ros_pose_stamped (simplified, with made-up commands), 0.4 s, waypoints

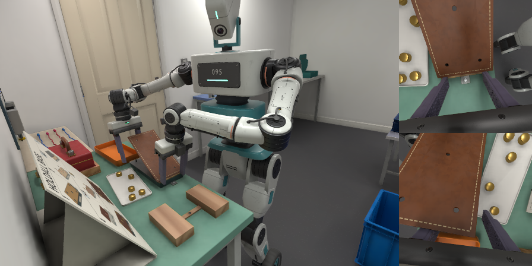R 418 -271 880, 2 13 -99, 99 -11 1, 76. L 406 -38 854, -4 -24 -97, -99 16 0, 76. Base. Camera 874 517 1281, -71 -62 -34, -63 77 -7
right_pose: {position: {x: 0.4183, y: -0.2707, z: 0.8804}, orientation: {x: -0.743, y: -0.666, z: -0.051, w: 0.042}}
right_gripper: {position: 0.0763}
left_pose: {position: {x: 0.4058, y: -0.0378, z: 0.8539}, orientation: {x: 0.642, y: -0.757, z: 0.079, w: 0.091}}
left_gripper: {position: 0.0764}
base: {forward: 0.0000, left: 0.0000, turn_left: 0.000}

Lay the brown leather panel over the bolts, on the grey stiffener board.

right_pose: {position: {x: 0.4114, y: -0.2782, z: 0.8795}, orientation: {x: -0.755, y: -0.651, z: -0.055, w: 0.044}}
left_pose: {position: {x: 0.4066, y: -0.0392, z: 0.8533}, orientation: {x: 0.644, y: -0.755, z: 0.080, w: 0.092}}
base: {forward: -0.0001, left: 0.0000, turn_left: 0.000}
